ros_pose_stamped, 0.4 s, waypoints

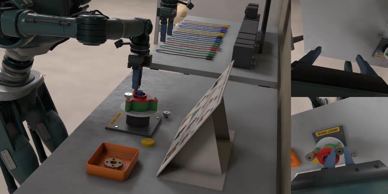R 421 13 957, -1 0 -100, -1 100 0, 25. L 440 352 1062, 0 0 -100, 0 -100 0, 110. Base. Camera 841 -1533 1540, -22 90 -37, 96 27 8
right_pose: {position: {x: 0.4209, y: 0.0132, z: 0.9570}, orientation: {x: 0.003, y: -1.000, z: -0.001, w: 0.005}}
right_gripper: {position: 0.0250}
left_pose: {position: {x: 0.4400, y: 0.3515, z: 1.0622}, orientation: {x: -1.000, y: -0.001, z: -0.001, w: 0.000}}
left_gripper: {position: 0.1100}
base: {forward: 0.0000, left: 0.0000, turn_left: 0.000}

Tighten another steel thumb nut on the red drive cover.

right_pose: {position: {x: 0.4211, y: 0.0140, z: 0.9575}, orientation: {x: -0.366, y: -0.931, z: 0.002, w: 0.005}}
right_gripper: {position: 0.0136}
left_pose: {position: {x: 0.4404, y: 0.3516, z: 1.0619}, orientation: {x: -1.000, y: -0.001, z: 0.000, w: 0.000}}
base: {forward: -0.0002, left: 0.0001, turn_left: 0.000}
